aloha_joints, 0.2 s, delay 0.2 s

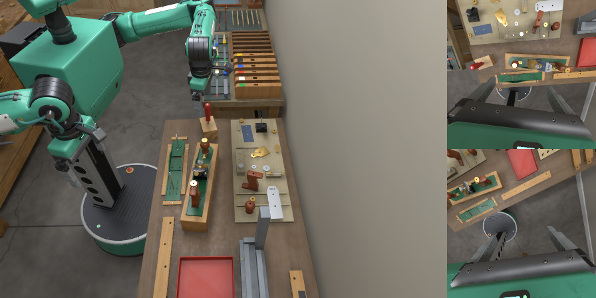R joints 14 118 9 118 126 -97 29, 378 -439 522, 0 0 -100, 0 -100 0, 110. L joints 103 14 -85 90 103 -98 78, 555 -29 422, 0 0 -100, 0 -100 0, 110. Torso joints 687. Base. Camera 826 -810 1116, -16 63 -76, 97 24 -1
[1.803, 0.239, -1.488, 1.572, 1.797, -1.706, 1.358, 1.00, 0.241, 2.060, 0.165, 2.059, 2.194, -1.687, 0.507, 1.00, 0.687, 0.000, 0.000, 0.000]

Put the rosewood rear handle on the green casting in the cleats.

[1.803, 0.249, -1.486, 1.583, 1.798, -1.705, 1.359, 1.00, 0.239, 2.067, 0.172, 2.065, 2.200, -1.685, 0.513, 1.00, 0.687, 0.033, -0.054, -0.180]
